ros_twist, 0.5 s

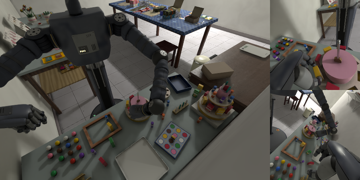R 541 -250 352, 0 0 -100, -21 98 0, 25, tips 15 19 125, 15 74 125, 6 43 74, -10 40 66, -21 39 59. L 476 157 94, -30 17 -94, 47 88 0, 16, tips 15 -25 124, 15 -66 125, 7 -45 63, -10 -43 56, -22 -42 51. Base. Camera 876 16 740, -65 22 -73, 38 93 -5

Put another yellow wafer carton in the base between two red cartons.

right_twist: {linear: {x: 0.000, y: 0.000, z: 0.000}, angular: {x: 0.00, y: 0.00, z: 0.00}}
right_gripper: {position: 0.025}
right_thumb: {thumb_x: 0.000, thumb_y: 0.000, thumb_z: 0.000}
right_index: {index_x: 0.000, index_y: 0.000, index_z: 0.000}
right_middle: {middle_x: 0.000, middle_y: 0.000, middle_z: 0.000}
right_ring: {ring_x: 0.000, ring_y: 0.000, ring_z: 0.000}
right_little: {little_x: 0.000, little_y: 0.000, little_z: 0.000}
left_twist: {linear: {x: 0.001, y: 0.001, z: -0.019}, angular: {x: 0.00, y: 0.00, z: 0.00}}
left_gripper: {position: 0.001}
left_thumb: {thumb_x: -0.002, thumb_y: 0.013, thumb_z: 0.004}
left_index: {index_x: -0.003, index_y: -0.010, index_z: 0.004}
left_middle: {middle_x: 0.000, middle_y: 0.000, middle_z: 0.000}
left_ring: {ring_x: 0.000, ring_y: 0.000, ring_z: 0.000}
left_little: {little_x: 0.000, little_y: 0.000, little_z: 0.000}
cmd_vel: {linear: {x: 0.000, y: 0.000}, angular: {z: 0.000}}
